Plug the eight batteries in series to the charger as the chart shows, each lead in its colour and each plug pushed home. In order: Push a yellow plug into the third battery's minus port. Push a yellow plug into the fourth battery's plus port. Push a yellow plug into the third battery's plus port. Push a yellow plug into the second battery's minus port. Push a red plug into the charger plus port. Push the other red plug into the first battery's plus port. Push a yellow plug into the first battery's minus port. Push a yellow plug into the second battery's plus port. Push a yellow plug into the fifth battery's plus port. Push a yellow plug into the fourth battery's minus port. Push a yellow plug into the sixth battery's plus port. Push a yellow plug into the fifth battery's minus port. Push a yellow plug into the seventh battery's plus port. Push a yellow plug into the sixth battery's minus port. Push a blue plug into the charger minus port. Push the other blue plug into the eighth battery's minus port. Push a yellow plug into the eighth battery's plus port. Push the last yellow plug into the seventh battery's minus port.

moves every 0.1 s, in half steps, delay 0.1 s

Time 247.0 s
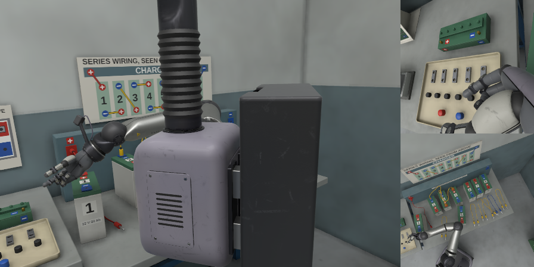C512 R399559424440519422448564556027t513512604i512567605m505536562r492534555e505531475

R522476558536486576500
R532482557541488573500
R541490552546490570500
R551500546551488565500
R565510537556486562500
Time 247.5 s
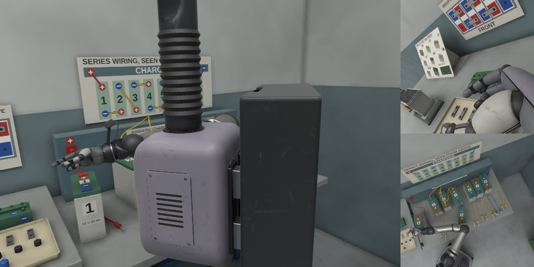C512 R403554436442509419420514559027t513512604i512567605m505536562r492534555e519541473

R582522527559480555500
R597538514561472549500
R610558504563462537500e558490472
R615576499565454523500e544480477
R611592501565448504500
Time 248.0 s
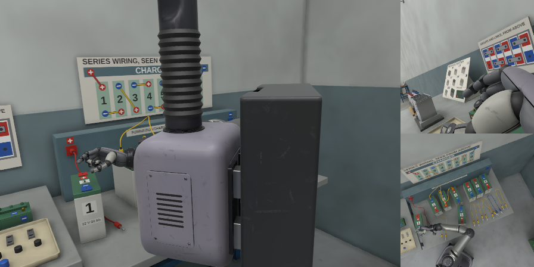C512 R420559441448521417418461541027t513512604i512567605m505536562r492534555e532543467

R596604510561446485500
R576610526559450468500
R555608545555456455500
R535608561554464445500
R515610577553474440500
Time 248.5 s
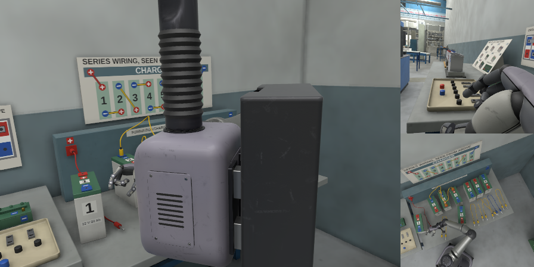C512 R439581445481558421408460493027t513512604i512567605m505536562r492534555e534538466

R501614578545482445500
R492618564534488459500
R489610541522494474500
R493590521513496487500
R496562507508498494500
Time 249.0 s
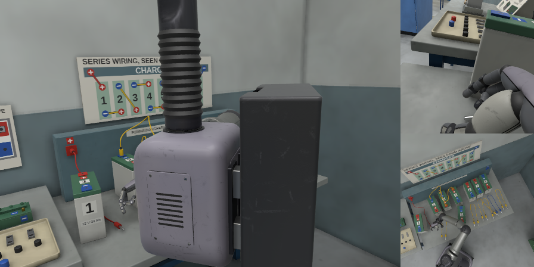C512 R441604459513578439403497474027t513512604i512567605m505536562r492534555e520539472

R500534502
hold
hold
hold
hold
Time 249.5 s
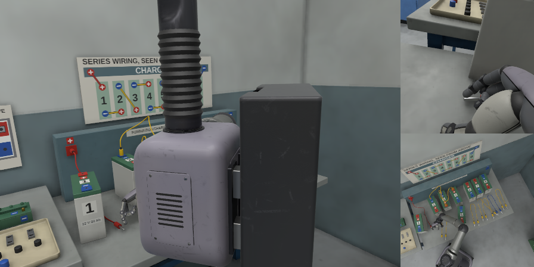C512 R441612460516580442404500474027t513512604i512567605m505536562r492534555e516540474

R496486501507496506500t500502500i501498500
R489476504514492511500t500507499i501494499m500500499r500500499
R480474508525482524500t500502500i500498500m500500501r500500501
R473480512536474533500t500506499i500494499m500500499r500500499
R466488515544468541500t500499500i500501500m500500501r500500501
R463492516549464544500i500501500
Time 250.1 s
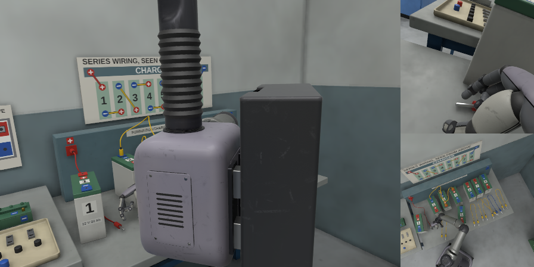C512 R439610462512587453406494466021t513516604i513563605m505536562r492533555e517540473

R463494518551464546500t500498501
R465496519551464546500
R465498517548466544500
R468502513543470538500
R470514504531478527500
